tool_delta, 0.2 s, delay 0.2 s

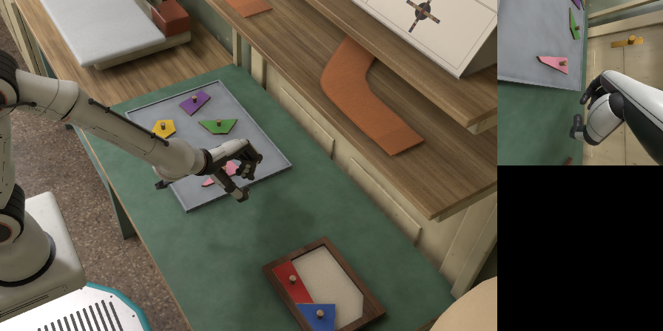R 8 1102 951, 65 75 -14, 20 0 98, 15, tips 24 41 155, 24 93 157, 9 61 105, -14 57 94, -30 55 84. Camera 1980, 0 73 68, 100 0 0

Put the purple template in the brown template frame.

R543584462498500497501t499500500i500500500m500500500r500500500l500500499
